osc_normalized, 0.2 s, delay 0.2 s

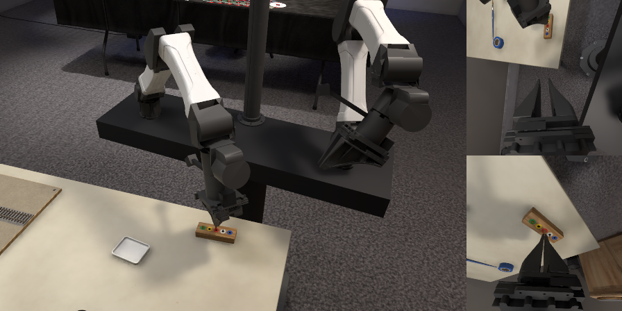R 384 66 44, 20 21 -96, -75 66 -1, 1. L 274 264 200, 44 -35 -83, -88 -33 -33, 16. Camera 917 296 679, -75 -27 -61, -37 93 3

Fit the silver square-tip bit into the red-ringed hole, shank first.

[0.002, 0.002, -0.007, 0.007, -0.006, 0.000, 0.99, 0.000, 0.000, 0.000, 0.000, 0.000, 0.000, 0.58]
